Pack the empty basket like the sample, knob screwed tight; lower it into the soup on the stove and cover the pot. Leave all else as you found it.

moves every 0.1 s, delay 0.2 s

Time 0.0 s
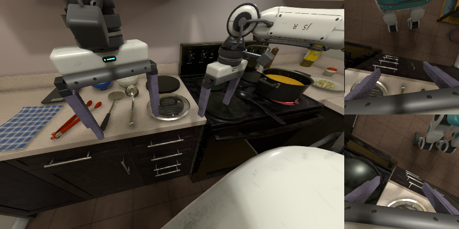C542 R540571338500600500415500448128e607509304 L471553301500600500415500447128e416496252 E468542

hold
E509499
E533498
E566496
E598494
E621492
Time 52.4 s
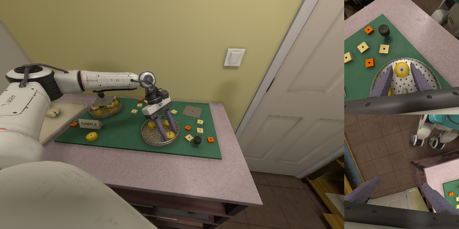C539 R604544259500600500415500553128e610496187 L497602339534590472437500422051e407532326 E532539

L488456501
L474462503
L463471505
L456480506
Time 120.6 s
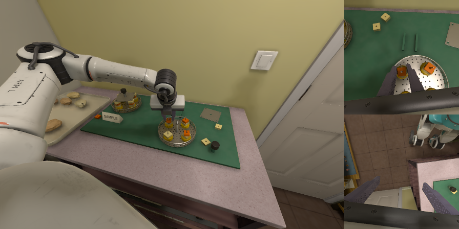C539 R604544259500600500415500553128e610496187 L495593361502590543600500496030e419520329 E532539

L500484498
L500492499
hold
hold
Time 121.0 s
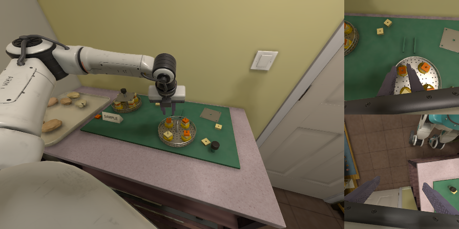C539 R604544259500600500415500553128e610496187 L495584360502590543600500496030e419517328 E532539

L500500500500500500483
hold
hold
hold
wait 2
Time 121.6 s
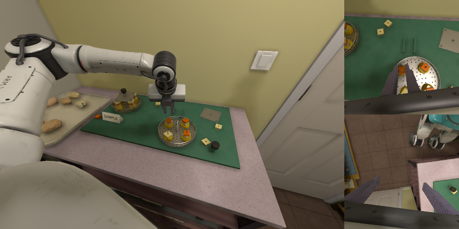C539 R604544259500600500415500553128e610496187 L495584360502590543600500496013e419517328 E532539

L500501500
hold
L500504500
L500515500
L500525500
L500529500e503508503
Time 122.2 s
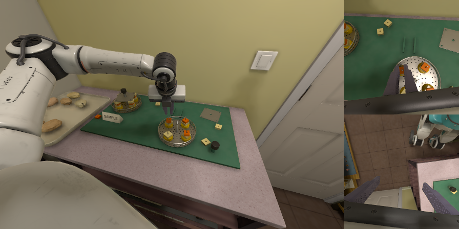C539 R604544259500600500415500553128e610496187 L495587360502590543600500496013e419519328 E532539

L500528500e503507503
L501520500
L500519500
L500511500
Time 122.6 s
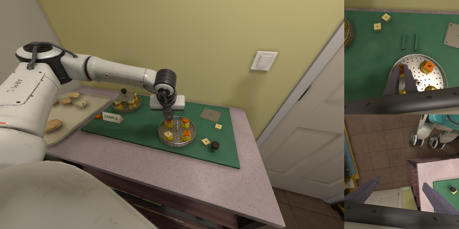C538 R605544259500600501415500553128e611497188 L495595361502589545600499496013e420522330 E532539

L500502500
L500500500
hold
hold
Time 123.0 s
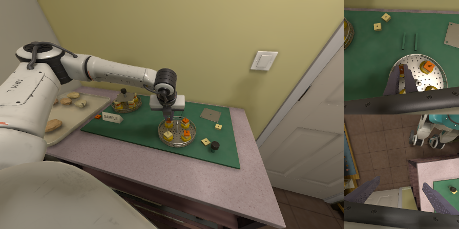C539 R605544259500600500415500553128e610496187 L495594360501590543600500496013e420521329 E532539

hold
L502491499500500500529
L504482497499499500500
L514476491496495499500
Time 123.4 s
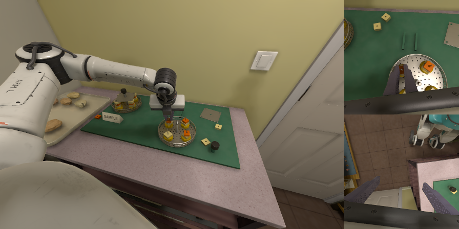C539 R604544259500600500415500553128e610496187 L495593360502590543600500496013e420521329 E532539

L525476484493491498500
L532484480490489498500e536485504
L535493477489488498500
L537497476489487497500
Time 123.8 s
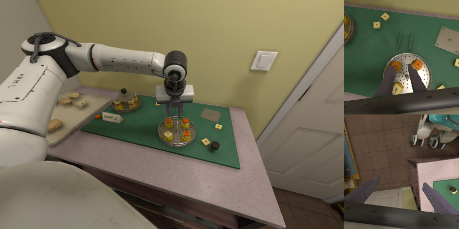C539 R604544259500600500415500553128e610496187 L504584354499594534600498508042e430515330 E532539

L537499475489487497500
L537499476489487497500
L537499476489487497500
L537503476489487497500
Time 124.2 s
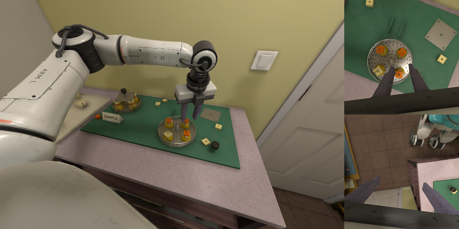C539 R604544259500600500415500553128e610496187 L521583342497599517596498528042e447514331 E532539

L536510477490488497500
L526525483492491497500
L515538491495495498500
L506535497
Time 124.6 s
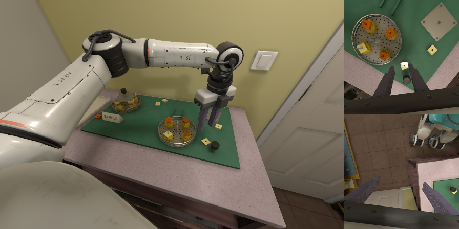C539 R604544259500600500415500553128e610496187 L535588333499600502589500545042e460518330 E532539

L502524499
L500511500
L500503500
Le501495499
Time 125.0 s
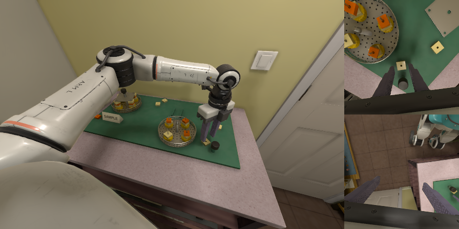C539 R604544259500600500415500553128e610496187 L537599332500600500589500546042e462524331 E532539

L500500500
hold
L499502500
L499508500
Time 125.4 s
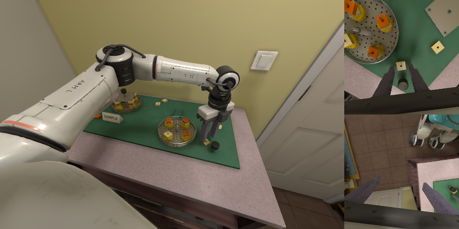C539 R604544259500600500415500553128e610496187 L537599332500600500589500546042e462523331 E532539

L499515500500499500500
L500518500
L500516500
L500509499
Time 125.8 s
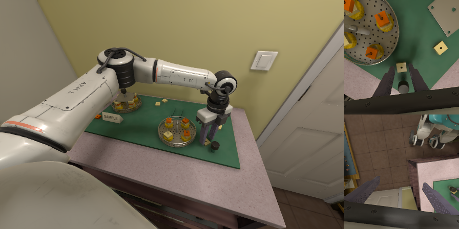C539 R604544259500600500415500553128e610496187 L537605332500600500588500547042e462525331 E532539

L500503500
L500500500
hold
L500500500500500500484
hold
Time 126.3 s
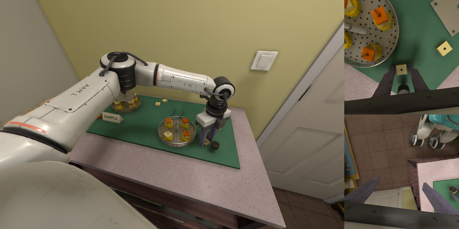C539 R604544259500600500415500553128e610496187 L537607332500600500588500547042e463526332 E532539

hold
hold
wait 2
L500498500
L500492500500500500496
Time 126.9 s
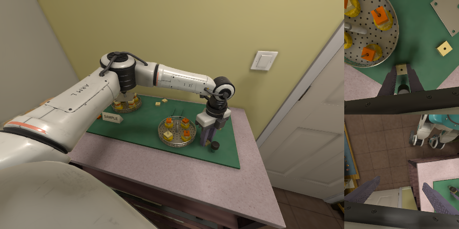C539 R604544259500600500415500553128e610496187 L537607332500600500588500547029e463526332 E532539

L499484500
L497472501500501500500
L493463502500503500500
L481464504500507500500
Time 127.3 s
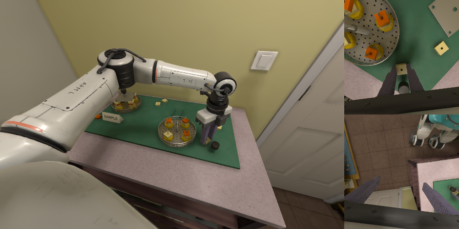C539 R604544259500600500415500553128e610496187 L536600332500600500588500547029e461523331 E532539

L469471507500511500500
L463481509499513500500
L462489510499513501500
L470494508500510501500
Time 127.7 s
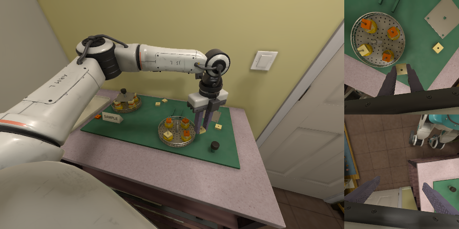C539 R605544259500600500415500553128e611496187 L524587335501600500594499533029e449518332 E532539

L481496505500507501500
L491498502
hold
hold
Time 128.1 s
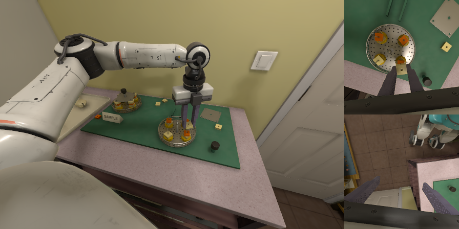C539 R605544259500600500415500553128e611496187 L515585337500600500598500522029e440518332 E532539

L500507500
L499512499
L499514499
L500514500
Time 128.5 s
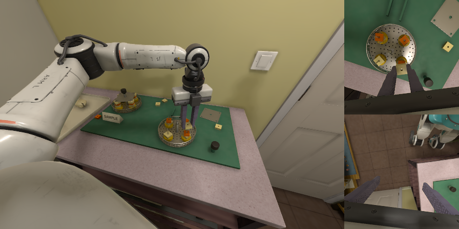C539 R604544259500600500415500553128e610496187 L515588337500600500598500522029e440519333 E532539

L500520501
L500526500
L500526500
L500519499
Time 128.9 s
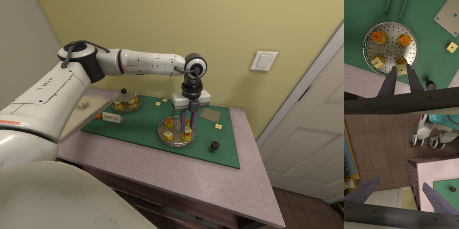C539 R604544259500600500415500553128e611496187 L515594338500600500597500522029e440523334 E532539

L500510499
L500505499
L500504499
hold
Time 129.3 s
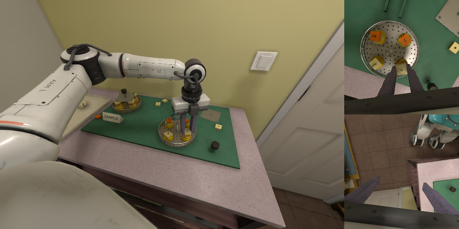C539 R605544259500600500415500553128e611496187 L515595338500600501597500522029e440523334 E532539

hold
L500503499500501500513
hold
L500503499499500500500
hold
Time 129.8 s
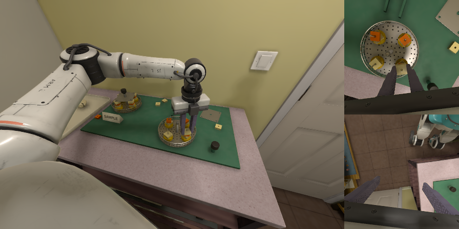C539 R604544259500600500415500553128e610496187 L515595337500600501598500522029e440523333 E532539

hold
hold
L500494501
L500484501
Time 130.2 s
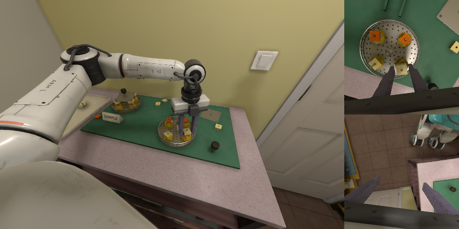C539 R604544259500600500415500553128e610496187 L515596337500600500598500522042e440523333 E532539

L497475508502503500500e497487497
L492470521504508499500e492486496
L488477534505512498500e487493497
L485492543506515498500e484503499
